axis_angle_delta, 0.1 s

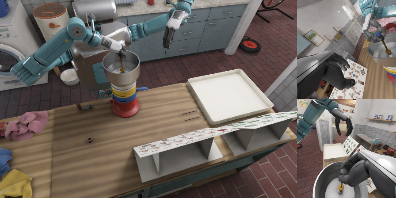R 384 4 1254, -31 43 -84, 81 58 0, 16, tips 16 29 124, 24 60 126, 7 61 125. L 497 201 1314, 10 -14 -98, -56 81 -18, 37, tips 15 -21 124, 24 -73 125, 7 -73 125. Base. Camera 1018 -246 1767, -51 35 -79, 52 85 4

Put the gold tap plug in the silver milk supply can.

right position: 0.0 0.0 -0.3; gripper: 0.2; thumb: 0.2 1.7 -0.5; index: -0.2 -0.9 -0.3; middle: -0.1 -0.8 -0.3
left gripper: 3.6; thumb: 0.0 0.0 0.0; index: 0.0 0.0 0.0; middle: 0.0 0.1 0.0
base: 0.0 0.0 0.0
